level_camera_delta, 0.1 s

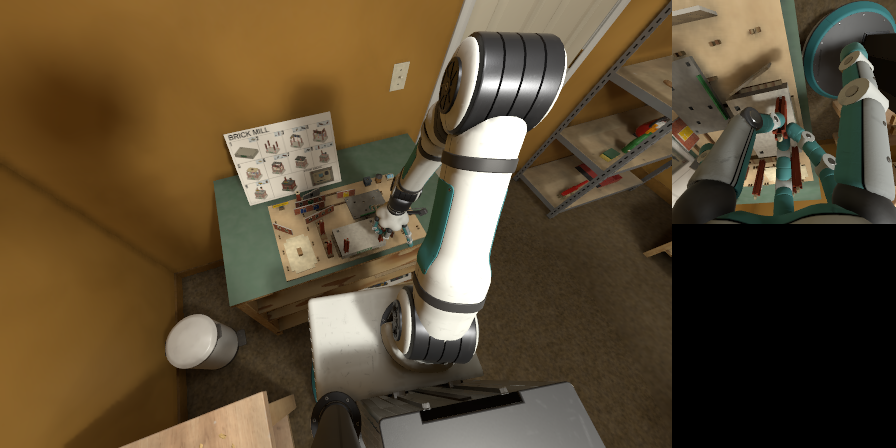R 174 796 444, -6 100 2, -75 -3 -67, 9, tips 0 -12 146, 94 -31 144, 6 8 146, -9 12 147, -100 -33 140. Base. Camera 920, 0 86 51, 100 0 0

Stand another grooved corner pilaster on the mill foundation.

R500503500500500500491t499507496i500500500m494500498r512488490l500500500 B500500500
